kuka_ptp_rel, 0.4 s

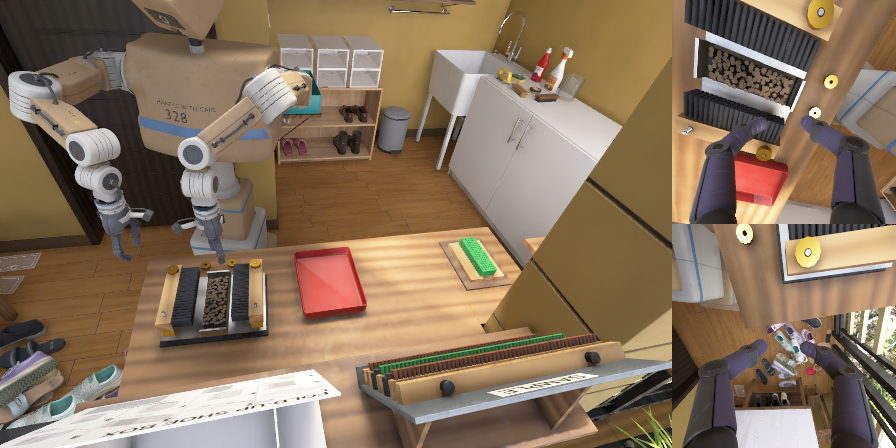R joints 100 2 -110 74 -73 15 158, 433 -106 961, 0 0 -100, 100 7 0, 37, tips 0 -27 146, 0 27 147. L joints 113 1 -132 87 -50 24 -147, 419 119 960, 0 0 -100, -81 -59 0, 39, tips 0 28 146, 0 -27 147. Torso joints 563. Base. Camera 1047 424 1689, -74 1 -68, -6 99 8

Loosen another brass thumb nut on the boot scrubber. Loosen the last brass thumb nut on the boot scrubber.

R: PTP_REL {A1 0.02, A2 0.43, A3 0.13, A4 0.57, A5 0.04, A6 -0.22, A7 0.13}
R: GRIP(37.2)
L: PTP_REL {A1 0.06, A2 -0.24, A3 0.13, A4 0.02, A5 -0.12, A6 0.00, A7 0.23}
L: GRIP(39.1)
SET_base({forward 6.4, left 29.7, turn_left 8.84})
